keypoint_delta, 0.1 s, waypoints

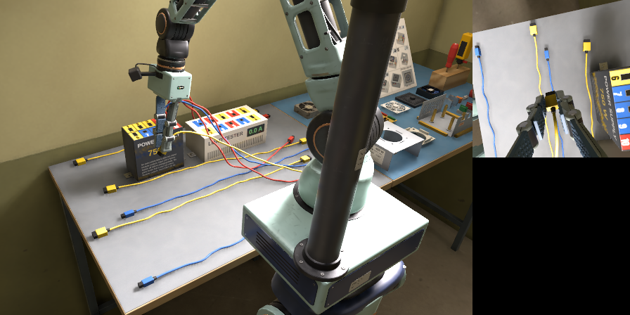R -161 535 864, -13 98 -16, -64 4 76, 20. Base. Camera 717, 2 55 83, 100 -4 0

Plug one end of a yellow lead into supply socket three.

R453483534526507551552505522 B499500500
